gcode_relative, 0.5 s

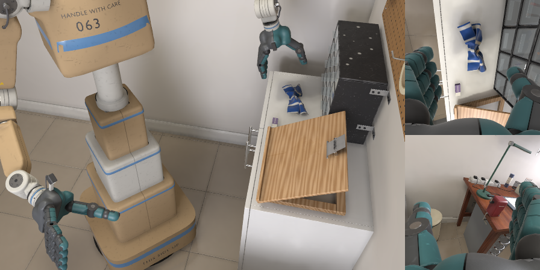R 545 -293 972, 91 39 -9, 40 -87 29, 156, tips 0 -96 181, 43 93 184, 14 93 184, -14 93 184, -43 93 184. L 242 654 993, 17 31 -93, 63 69 35, 134, tips 0 80 181, 43 -79 184, 14 -79 184, -14 -79 184, -43 -79 184. Camera 1192 -311 1920, -60 36 -71, 53 85 -1

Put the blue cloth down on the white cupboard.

T1 G91 G1 X-0.9 Y0.1 Z0.6
T2 G91 G1 X-0.3 Y-0.1 Z-0.5 A-0.3 B0.1 C-0.5 S156.1
T2 M100 (thumb) 0.0 6.8 0.1
T2 M100 (index) 0.0 -8.0 -0.4
T2 M100 (middle) 0.0 -8.0 -0.4
T2 M100 (ring) 0.0 -8.0 -0.4
T2 M100 (little) 0.0 -8.0 -0.4
